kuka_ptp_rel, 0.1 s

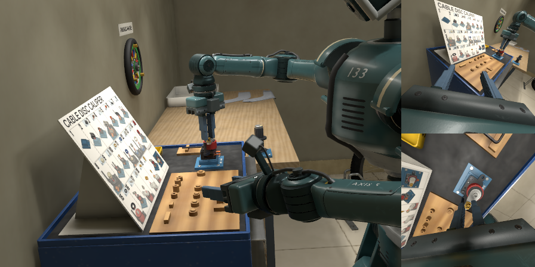R joints 80 74 -72 106 90 -99 -98, 416 -382 101, 0 0 -100, -76 -65 0, 16. L joints 63 85 -83 137 -9 3 -98, 396 146 144, 55 -81 -20, -83 -56 0, 60. Torso joints 459. Base. Camera 419 953 466, 1 -97 -26, -100 1 -8

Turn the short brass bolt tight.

R: PTP_REL {A1 -0.36, A2 -0.38, A3 0.46, A4 -0.52, A5 0.18, A6 -0.50, A7 -12.59}
